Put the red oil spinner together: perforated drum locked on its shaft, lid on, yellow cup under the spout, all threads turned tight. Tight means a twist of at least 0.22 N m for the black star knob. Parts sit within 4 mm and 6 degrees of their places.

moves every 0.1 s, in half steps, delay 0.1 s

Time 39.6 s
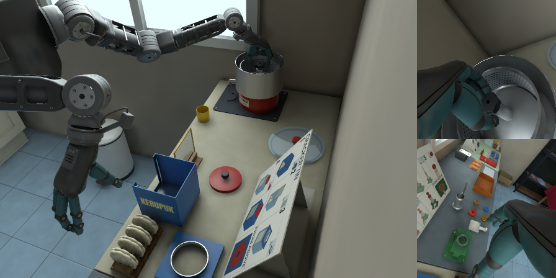C542 R435631349512599503447509416096t515488623i521606624m504606625r487607622e352573376 L541680561499600500401499485043t516482625i524423626m506425625r489458559e429646550

L501500497499400498500r501501505
L501500497500402500500r500501505
L501500497500402500500
L500500500500400500500
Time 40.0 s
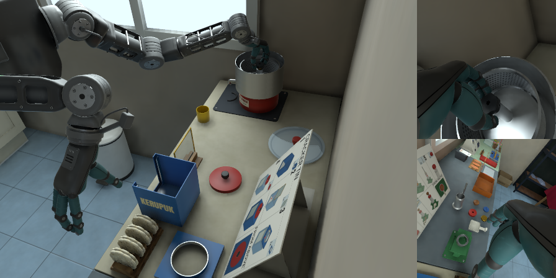C542 R435631349512599503447509416096t515488623i521606624m504606625r487607622e352573376 L541680560501600500435500424043t515482625i524424626m506424625r490459565e433649542

L500500500499400503500
L501500497499404503500
L501500497501414502500
L501500497501426502500e566432459
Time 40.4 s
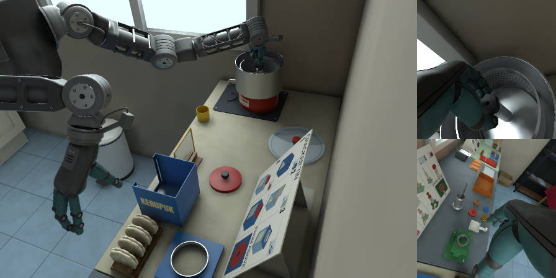C542 R435631349512599503447509416096t515488623i521606624m504606625r487607622e352573376 L541680560500600500500500400043t515482625i524424626m506424625r490459565e447643530

L500500500500438500500
L499498503500462500500
hold
hold
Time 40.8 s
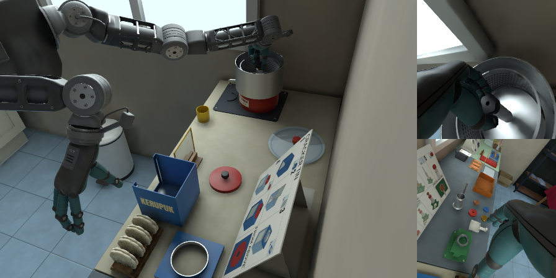C542 R435631349512599503447509416096t515488623i521606624m504606625r487607622e352573376 L541679560500600500536500407043t515482625i524424626m506424625r490459565e459630523

hold
Lt500495500i499507500m500505500
L502500499500502500500
Lt500495500i500507500m500505500
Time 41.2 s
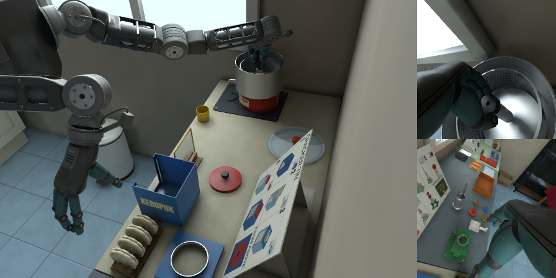C542 R435631349512599503447509416096t515488623i521606624m504606625r487607622e352573376 L541679560500600500536500407037t515479625i524428626m506427626r490459565e459630523

L500500500500502500500t500495500i500507500m500505500
L500500500500504500500t500500499i500502499m500505500
Lt500501500m500506500
L499502498500506500500t500495499i500506499m500501499
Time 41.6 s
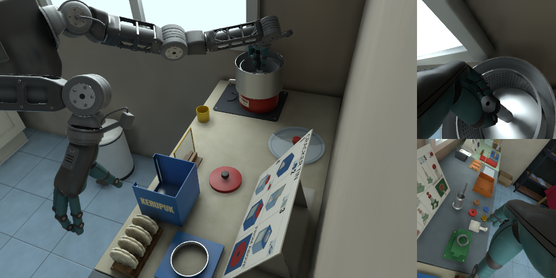C542 R435631349512599503447509416096t515488623i521606624m504606625r487607622e352573376 L541679560500600500534500406032t515478624i524431626m506432626r490459565e459631523

L501500497500512500500t500489499i499508499m500502499r500500499
L499500498500538500500t501485497i499510498m500504498r500500497e465548519
L498500501500566500500t500490498i499508498m500504498
L498500504500584500500i499509498m500505498r500500497
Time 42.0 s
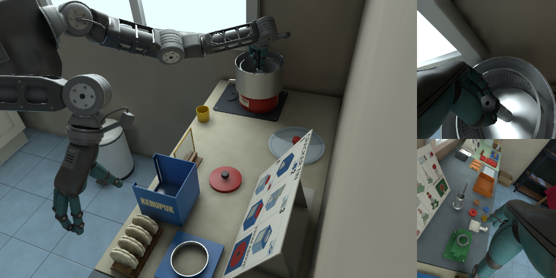C542 R435631349512599503447509416096t515488623i521606624m504606625r487607622e352573376 L541679560500600500515500401029t515476625i524432626m506432626r490459563e455636525

L499500503500592500500t500490498r500500497
L499500503500596500500t500488497i498509498m500505498
L499500503500598500500t500487497r500499497
L499500503500598500500
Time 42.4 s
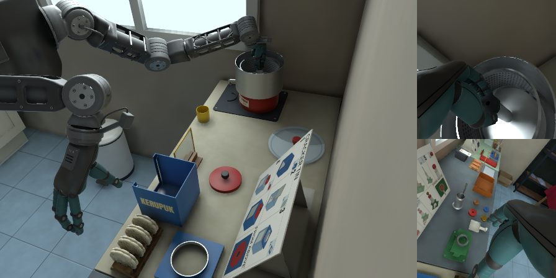C542 R435631349512599503447509416096t515488623i521606624m504606625r487607622e352573376 L541680560500600500450500414029t516476625i524432626m507432625r490459560e440648536

L499500503500596500500r500499497
L501500502500596500500
L501500502498598501500
L501500502498598501500i499510497r500499499
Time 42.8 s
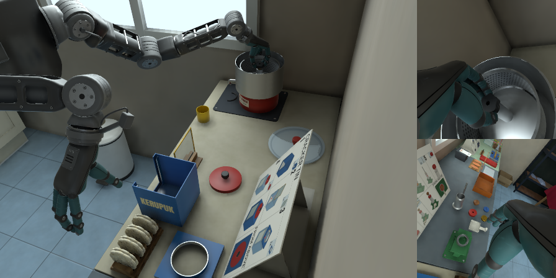C542 R435631349512599503447509416096t515488623i521606624m504606625r487607622e352573376 L541680560500600501406500467029t516476624i524432626m507432625r490458557e430650544

L501500502498596501500
L501500502500596500500
L501500502498596501500
L501500502497570499500
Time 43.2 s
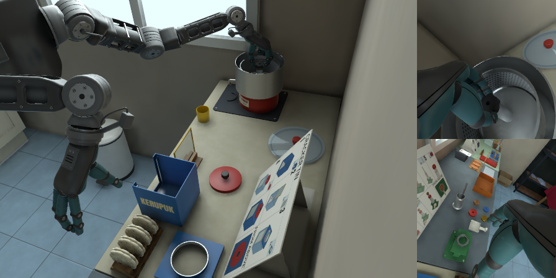C542 R435631349512599503447509416096t515488623i521606624m504606625r487607622e352573376 L541680561500600501407500536029t516476624i524432626m507432625r490457556e432642550

L501500502497532499500
Lt498488497i498510498
hold
Lt498489498i499509498
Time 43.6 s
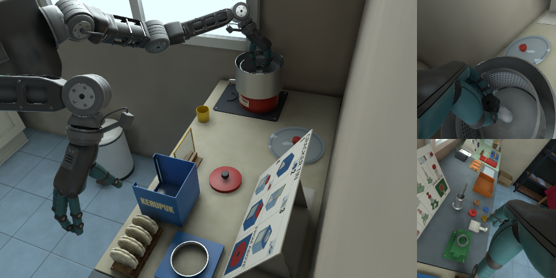C542 R435631349512599503447509416096t515488623i521606624m504606625r487607622e352573376 L542680561501600500417501556029t516476624i524432626m507432625r490457556e438636550

L500500500501496502500t499495499i500504499m500502499
L501500502501492502500t501500500i500499500m500499500
L499500503501464502500t501502500i500497500m500497500
L498500501500428500500t500504500i500496500m500496500
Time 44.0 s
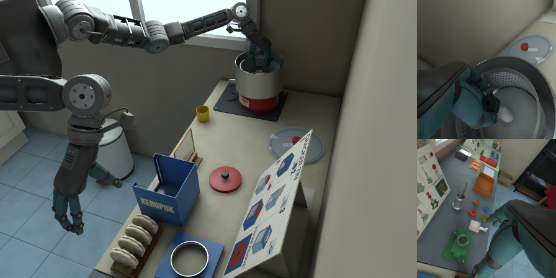C542 R435631349512599503447509416096t515488623i521606624m504606625r487607622e352573376 L542680561500600500414500552032t516477625i525430626m507431625r490457556e438636550

L496502500500408500500t500506500i499493499m500494500r500501503
L497500499499402498500t499504500r500501505
L501498497499400498500i499497500r500501505
L501500497499400498500t499500500i499500500r500501505
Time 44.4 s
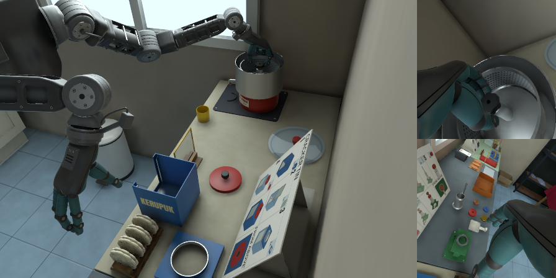C542 R435631349512599503447509416096t515488623i521606624m504606625r487607622e352573376 L541680561500600500401500488043t516482625i524423625m507425625r490458560e429645550

L499500498500402500500i500501500r500501505
L500500500500402500500i500501500
L502498499500400500500
L501500497500400500500
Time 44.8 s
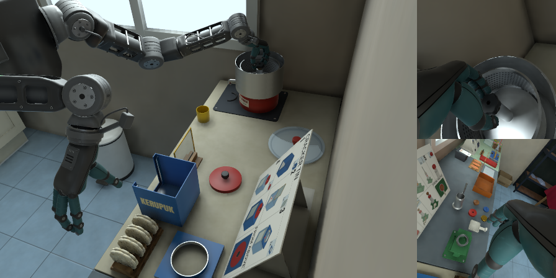C542 R435631349512599503447509416096t515488623i521606624m504606625r487607622e352573376 L541680561500600500433500426043t515482625i524424626m507424625r490459565e432649542

L501500497500402500500
L500500500500402500500
L500500500499410503500
L502500499499424503500
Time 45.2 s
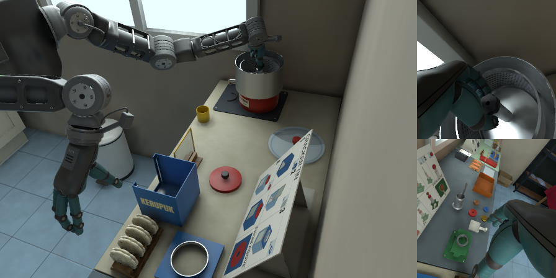C542 R435631349512599503447509416096t515488623i521606624m504606625r487607622e352573376 L541680560501600500498500400043t515482625i524424626m507424625r490459566e446644531

L501500497500434500500e562426467
L499500498500454500500
hold
hold
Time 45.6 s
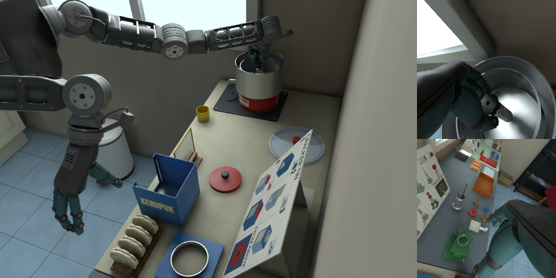C542 R435631349512599503447509416096t515488623i521606624m504606625r487607622e352573376 L541679560500600500538500407043t515482625i524424626m507424625r490459566e459630523

hold
Lt500497500i500503500m500502500
Lt500495500i500506500m500505500
L500500500500502500500t500495500
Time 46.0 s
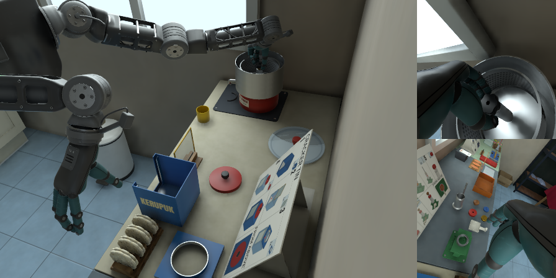C542 R435631349512599503447509416096t515488623i521606624m504606625r487607622e352573376 L541679560500600500537500407040t515481625i524426626m507426625r490459566e460629523

Lt500495500i500506500m500505500
L500500500500502500500t500495500i500501500m500505500
L500500500500504500500t500500499m500505500
L500502500500506500500t500497499i500504499m500501499
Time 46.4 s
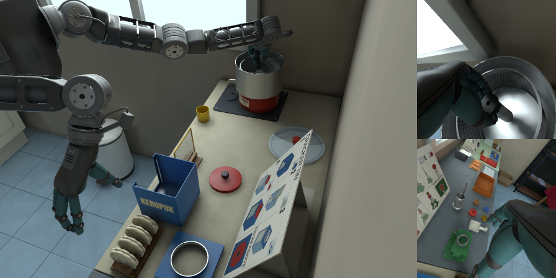C542 R435631349512599503447509416096t515488623i521606624m504606625r487607622e352573376 L541679560500600500536500407032t515477625i524429626m507431626r490459566e459630523

L500502500500512500500t500492499i499507499m499502499r500500499
L502500499500538500500t500490499r500500497e464550515
L500500500500564500500m500503499
L497500502500582500500t500493499r500500497
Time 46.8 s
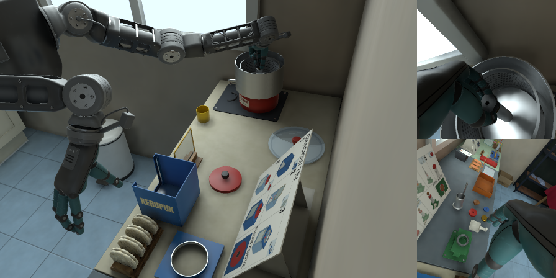C542 R435631349512599503447509416096t515488623i521606624m504606625r487607622e352573376 L541680560500600500517500401030t515475625i524430626m506431625r490459564e456635525

L498500504500592500500t500492498i499507499m500504499r500500497
L498500504500598500500t500490497i499507498m500505498
L499500503500600500500t499489497r500499497
L499500503500598500500
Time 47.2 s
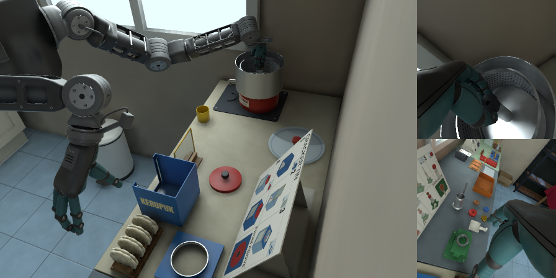C542 R435631349512599503447509416096t515488623i521606624m504606625r487607622e352573376 L541680560499600500451500413029t517476624i524431626m506432625r490459560e440648535

L499500503500598500500m500504499r500499497e449504548
L501500502500600500500t497489498
L502500503500600500500
L502500503498600501500r500499499
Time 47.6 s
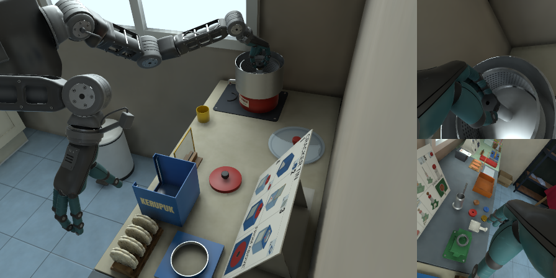C542 R435631349512599503447509416096t515488623i521606624m504606625r487607622e352573376 L541680560499600501406500467029t516475624i524430626m506431625r490458557e430649545

L502500503498600501500
L502500503497598499500
L501502502497598499500
L503500501497574499500
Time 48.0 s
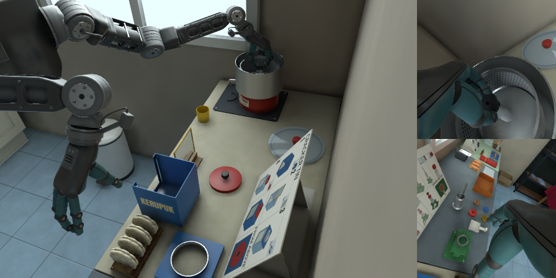C542 R435631349512599503447509416096t515488623i521606624m504606625r487607622e352573376 L541680561500600500407500537029t516475625i524430626m506431625r490457556e432642550

L503500501497536499500
hold
L501500502
Lt497490498
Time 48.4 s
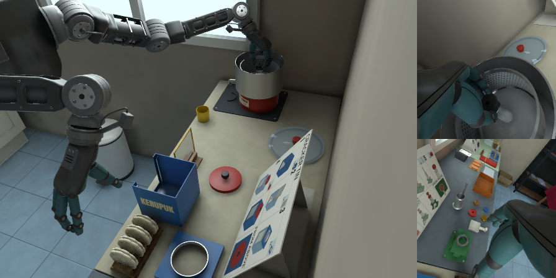C542 R435631349512599503447509416096t515488623i521606624m504606625r487607622e352573376 L541680561501600500419501559029t516475625i524430626m506431625r490457556e439635550

L501500502501496502500t498495499i500503499m500502499
L501500502501492502500t500501500i500499500m500499500
L501500502500468500500t500502500i500498500m500498500
L501500502498430501500t500504500i500496500m500496500
L497502499498406501500t500506500i499494500m500495500r500501503
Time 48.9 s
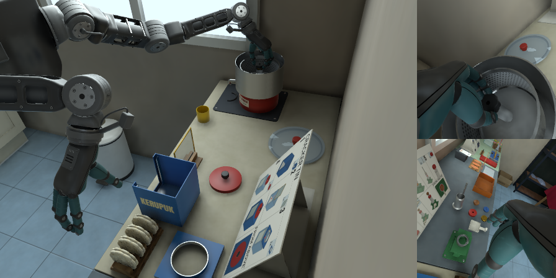C542 R435631349512599503447509416096t515488623i521606624m504606625r487607622e352573376 L542680561501600501414500551033t516477625i524428626m506430625r490457556e437637551

L498500497500400500500t500505500i500496500r500502506
L501498497500400500500t499503500i500499500r500502507
L501498497499398498500r500501505
L499500498499398498500r500501504
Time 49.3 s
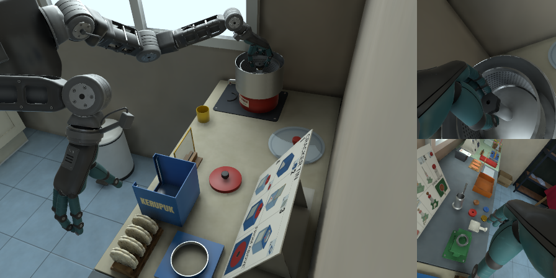C542 R435631349512599503447509416096t515488623i521606624m504606625r487607622e352573376 L541680561499600500401499484043t516482625i524424626m506425625r490459562e428646549

L499500498500398500500
L502500499500400500500
L502498499500400500500
L499500498500398500500
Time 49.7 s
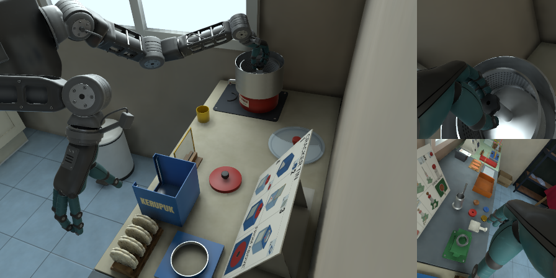C542 R435631349512599503447509416096t515488623i521606624m504606625r487607622e352573376 L541680560500600499438500422043t515482625i524424626m506425625r490460566e435649541

L499500498501398502500
L502500499501410502500
L502500499501424502500
L501502497498434501500
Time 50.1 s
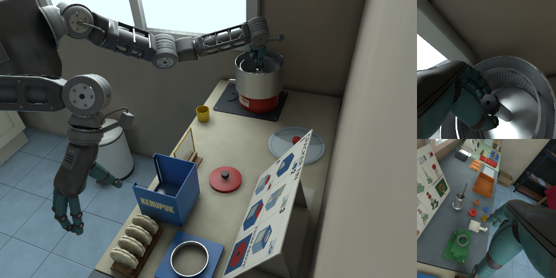C542 R435631349512599503447509416096t515488623i521606624m504606625r487607622e352573376 L541680560501600500504500400043t515482625i524424626m506425625r490460566e450641529

L499500498500450500500
L498498501500474500500
hold
hold
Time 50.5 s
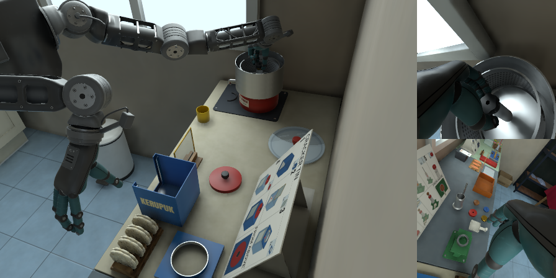C542 R435631349512599503447509416096t515488623i521606624m504606625r487607622e352573376 L541679560500600500539500408043t515482625i524424626m506425625r490460566e460629522

hold
L502500499t500494500i500506500m500505500
L502500499500502500500
Lt500494500i500506500m500505500
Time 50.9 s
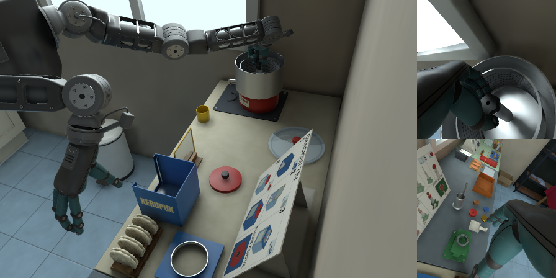C542 R435631349512599503447509416096t515488623i521606624m504606625r487607622e352573376 L541680560500600500539500408040t515481625i524426626m506426625r490460566e460629522

L500500500500502500500t500495500m500505500
L500500500500504500500t500495500i500501500m500505500
Lt500498499i499503499m500500499
L500500500500504500500t500493498i499505499m500502499r500500499
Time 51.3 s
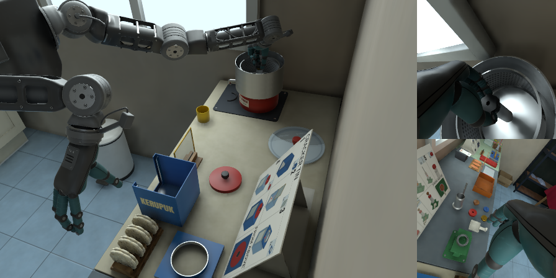C542 R435631349512599503447509416096t515488623i521606624m504606625r487607622e352573376 L541680560500600500537500407031t515476625i524430626m506431626r490460566e459630522

L500500500500512500500t500489497i499507498m500504498r500500497
L500500500500536500500
L499500503500562500500r500500497
L499500503500580500500t501490498r500500497
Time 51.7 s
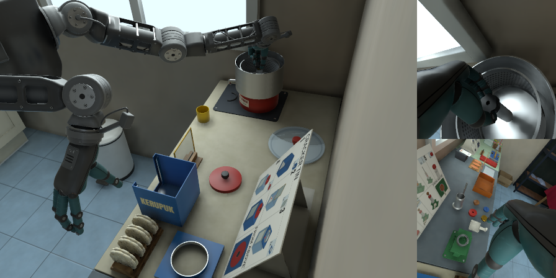C542 R435631349512599503447509416096t515488623i521606624m504606625r487607622e352573376 L541680560500600500526500403029t515475624i524430625m506431625r490460563e456635524

L499500503500592500500m500504499
L499498503500596500500t501489498i499507499r500499497
L499498503500598500500
L501500502500598500500m500504499r500499497
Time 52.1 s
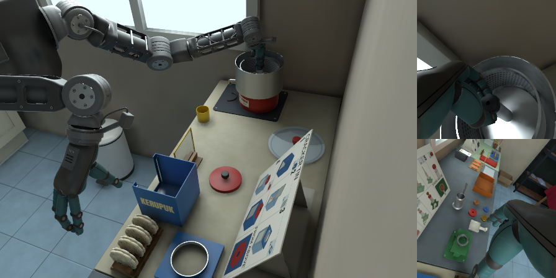C542 R435631349512599503447509416096t515488623i521606624m504606625r487607622e352573376 L541680560500600500463500407029t515475624i524430625m506432625r490460560e441647535

L501500502500600500500t500489497
L501500502500600500500
L501500502500598500500r500499499
L503500501500598500500
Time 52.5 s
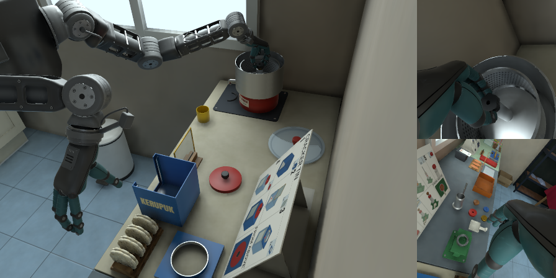C542 R435631349512599503447509416096t515488623i521606624m504606625r487607622e352573376 L541680561499600500410500456029t516474624i524430626m506431625r490459557e430649544

L503500501498600501500
L503500501498600501500
L503500501498600501500
L502500499497578499500
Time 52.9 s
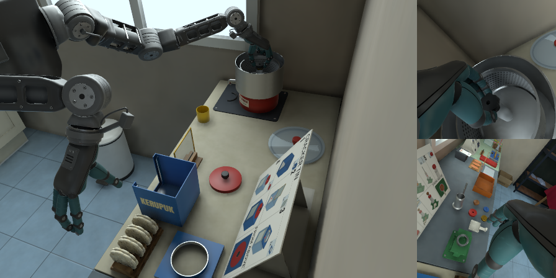C542 R435631349512599503447509416096t515488623i521606624m504606625r487607622e352573376 L541681561500600501403500525029t516474624i524430626m506431625r490458556e432642550

L502500499497540499500t499490497i500508498r500499499
hold
hold
hold
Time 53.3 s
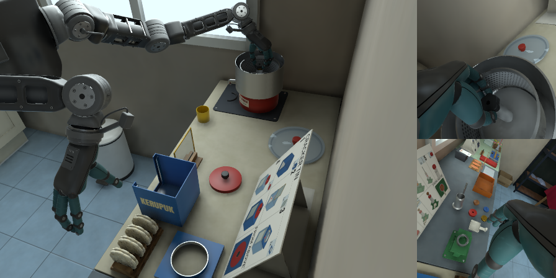C542 R435631349512599503447509416096t515488623i521606624m504606625r487607622e352573376 L542681561501600500418501558029t515475624i524430625m506432625r490457556e438636550

L500500500499496503500t500494499i499503499m500502499
L500500500499486503500t501500500i500499500m500499500
L498500501500454500500t500502500i500498500m500498500
L498500501502420499500t501504500i500496500m500496500
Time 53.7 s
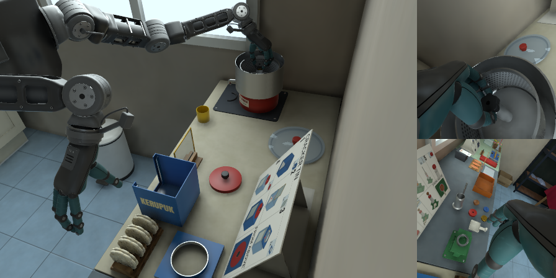C542 R435631349512599503447509416096t515488623i521606624m504606625r487607622e352573376 L542681561500600500416500554030t515476624i524430625m506431625r490457556e438636550

L496500498500404500500t501505500i500495500m500494500r500501503
L499498498500402500500r500501505
L500498500499402498500t500503500i499498500r500501505
L500500500499400498500r500501505
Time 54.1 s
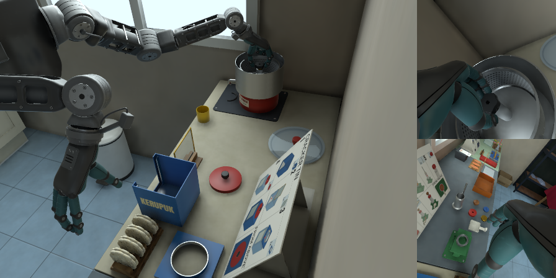C542 R435631349512599503447509416096t515488623i521606624m504606625r487607622e352573376 L541681561499600500400499494040t515480624i524425625m506425625r490458558e429645550

L499502498499400498500r500501505
L501500497500402500500r500501504
L502498499500402500500
L500498500500400500500
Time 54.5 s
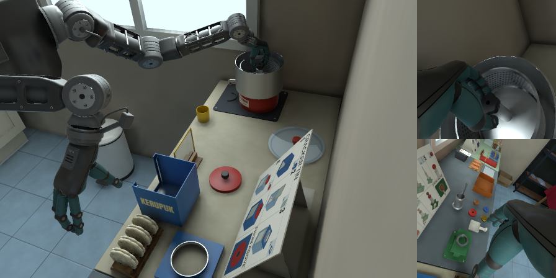C542 R435631349512599503447509416096t515488623i521606624m504606625r487607622e352573376 L541680560500600499429500430042t515482624i523424625m506425625r490459565e433649542

L499500498501400502500
L499502498499404503500r500500501
L500500500499414503500
L502500499500426500500
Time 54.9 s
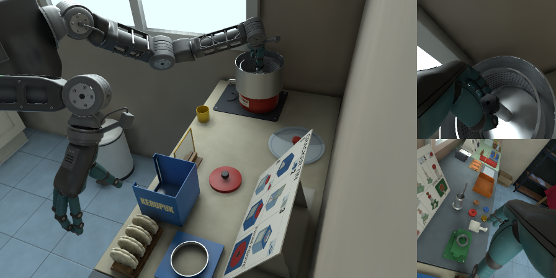C542 R435631349512599503447509416096t515488623i521606624m504606625r487607622e352573376 L541680560500600500492500400042t515482624i523424625m506425625r490459566e447643530

L502500499500438500500
L499500498500462500500e536450482
hold
hold
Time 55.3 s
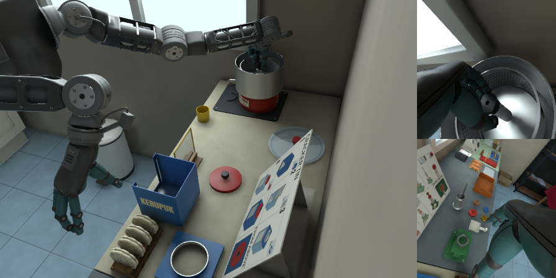C542 R435631349512599503447509416096t515488623i521606624m504606625r487607622e352573376 L541680560501600500536500407042t515482624i523424625m506425625r490459566e459631523

hold
hold
Li500501500m500501500
Lt500496500i500505500m500504500
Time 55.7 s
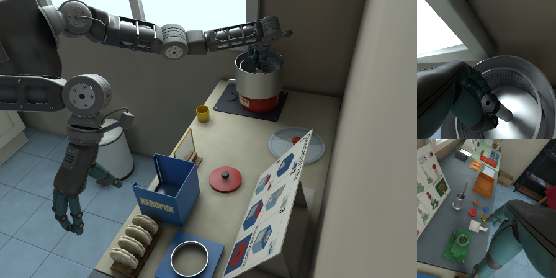C542 R435631349512599503447509416096t515488623i521606624m504606625r487607622e352573376 L541680560500600500536500407042t515482624i523424625m506425625r490459566e459630523

L500500500500502500500m500504500
Lt500496500i500505500m500504500
L500500500500502500500t500497500i500505500m500504500
L500502500500504500500t500497500i500505500m500504500
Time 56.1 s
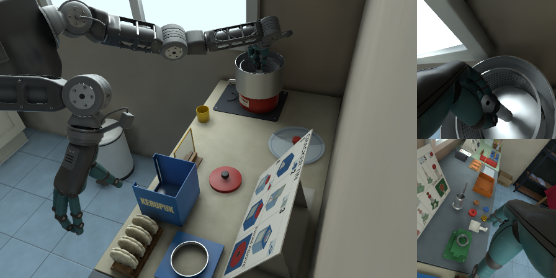C542 R435631349512599503447509416096t515488623i521606624m504606625r487607622e352573376 L541680560500600500535500406034t515478624i523429625m506429625r490459566e459631523

Lt500497500i500500499m500504500
L500500500500504500500t500501500i500502499m500499500
L500500500500512500500t500496499i500504499m500501499r500500499
L500500500500538500500t500493499i499506500m500503499r500500497e466548514
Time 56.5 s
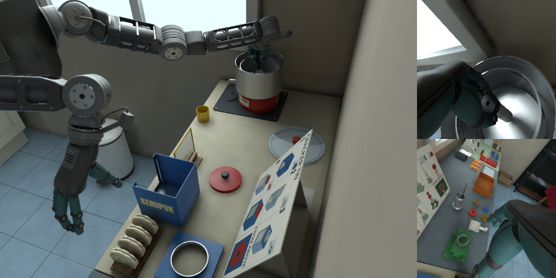C542 R435631349512599503447509416096t515488623i521606624m504606625r487607622e352573376 L541680560500600500533500406031t515477624i524430625m506432625r490459566e458632524

L498500501500566500500i499506499
L498500501500584500500t501493499m500504499r500500497
L499500503500592500500r500500497
L499500503500596500500t500494499m500502499
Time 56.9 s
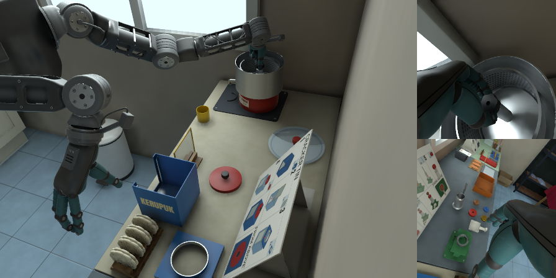C542 R435631349512599503447509416096t515488623i521606624m504606625r487607622e352573376 L541680560500600500491500400029t516476624i523431625m506432625r490459563e447643530

L499500503500598500500r500500497
L501500502500598500500t499493499
L501500502500596500500t499492498i500507499m500503499r500499497e452502548
L501500502500596500500t499491498r500499497
